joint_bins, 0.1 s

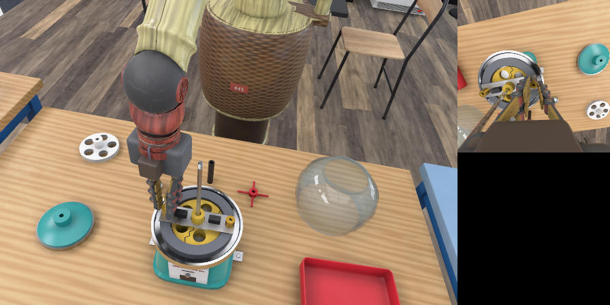R joints 3 38 28 68 0 45 -1, 724 -29 887, 1 0 -100, -4 -100 0, 16. Torso joints 262. Base. Camera 1051 134 1422, -68 -11 -73, -26 96 9

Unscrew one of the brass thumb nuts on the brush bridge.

128 128 128 128 128 128 83 15 128 128 128 128
